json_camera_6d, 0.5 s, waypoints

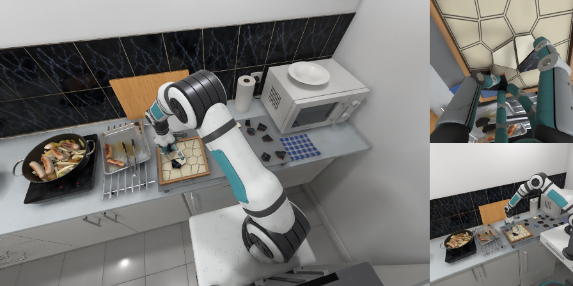R -240 31 932, 0 58 81, -82 46 -33, 22, tips 0 -17 146, 89 -29 145, 12 14 147, -12 16 147, -90 -29 145. Base. Camera 898, 0 -59 -81
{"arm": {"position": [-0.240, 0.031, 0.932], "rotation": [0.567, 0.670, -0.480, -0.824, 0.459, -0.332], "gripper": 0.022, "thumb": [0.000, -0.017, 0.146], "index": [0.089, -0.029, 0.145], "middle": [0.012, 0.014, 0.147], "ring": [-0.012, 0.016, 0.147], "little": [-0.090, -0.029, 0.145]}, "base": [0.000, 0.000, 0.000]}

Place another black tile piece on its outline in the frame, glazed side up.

{"arm": {"position": [-0.266, 0.070, 0.920], "rotation": [0.809, 0.476, -0.344, -0.587, 0.655, -0.476], "gripper": 0.008, "thumb": [0.000, -0.011, 0.144], "index": [0.090, -0.029, 0.145], "middle": [0.006, 0.009, 0.143], "ring": [-0.007, 0.010, 0.143], "little": [-0.089, -0.029, 0.145]}, "base": [0.000, 0.000, 0.000]}
